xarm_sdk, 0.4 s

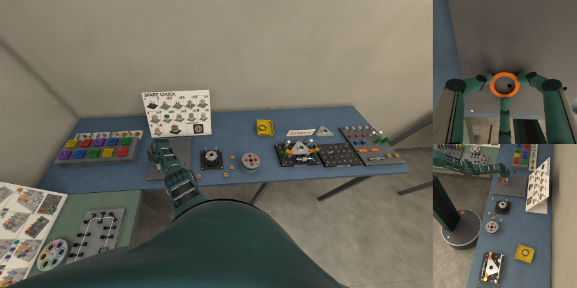R 480 386 35, 0 0 -100, -25 -97 0, 52, tips 0 -34 153, 29 17 152, -30 18 153. Base. Head 8 54. Camera 102 10 837, 58 8 -81, 14 -99 0
arm.set_servo_cartesian([479.6, 386.3, 34.7, 179.9, -0.3, -14.4])
arm.set_gripper_position(302)
arm.move_thumb(0.0, -34.4, 152.6)
arm.move_index(29.5, 17.0, 152.4)
arm.move_middle(-30.4, 17.6, 152.6)
base.move(0.0, 0.0, 0.0)
head.move(8.0, 54.5)

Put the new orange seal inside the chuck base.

arm.set_servo_cartesian([479.9, 386.9, 68.0, 179.9, -0.3, -14.4])
arm.set_gripper_position(216)
arm.move_thumb(0.0, -29.4, 151.5)
arm.move_index(23.9, 14.3, 150.7)
arm.move_middle(-23.6, 13.7, 150.9)
head.move(7.9, 54.5)
